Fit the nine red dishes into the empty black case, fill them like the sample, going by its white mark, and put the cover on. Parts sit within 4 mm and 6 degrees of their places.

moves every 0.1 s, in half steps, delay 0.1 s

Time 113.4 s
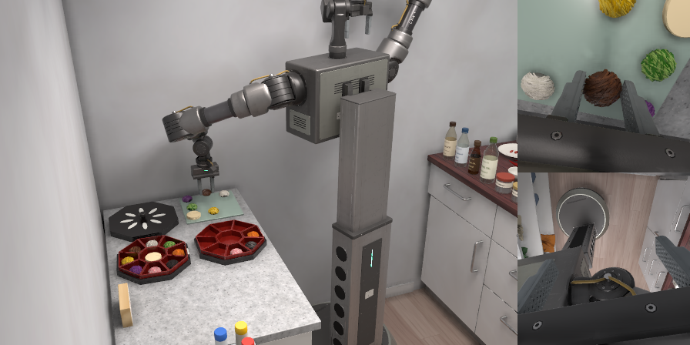C525 R597600801500600500581500559110e662545789 L436751746500600500405500468040e422656694

L517504380500504497500e504480392
L517504380e508472393
L516502378500504500500e514466396
L516502381
L516504381500502500500
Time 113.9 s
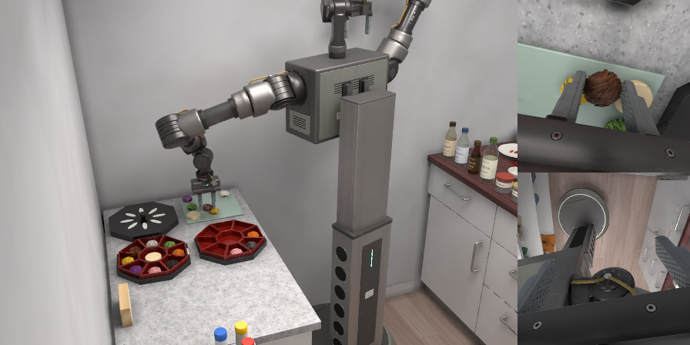C525 R597600801500600500581500559110e662545789 L440752714500600500404500471040e424649665

L516504378500504500500
L516502384
L512500404
L508500430
L504500461
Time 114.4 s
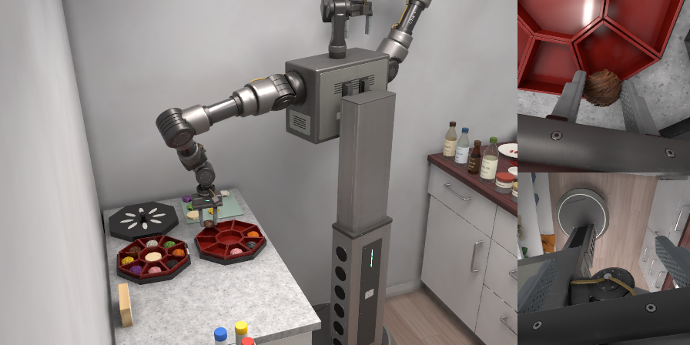C525 R597600800500600500581500559110e662545789 L444753683500600500404499474040e431637643

L502500489
hold
hold
L500512500500502500500
L502524501
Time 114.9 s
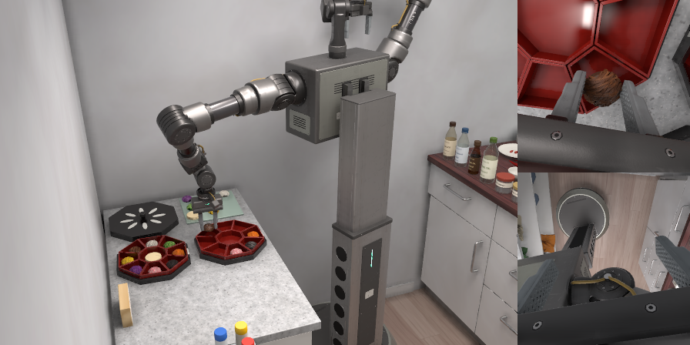C525 R597600801500600500581500559110e662545789 L445753679500600500404500474040e432635640

L502530501
L502530501
L500526500
L500522500
L500512500
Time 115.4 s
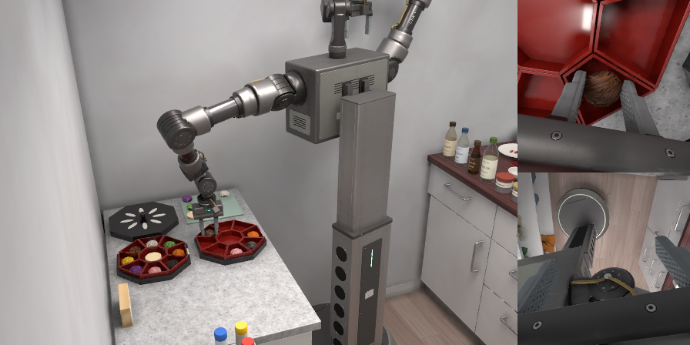C525 R597600801500600500581500559110e662545789 L445760679500600500403500474040e431640643

hold
hold
L500500500500502500504
hold
hold
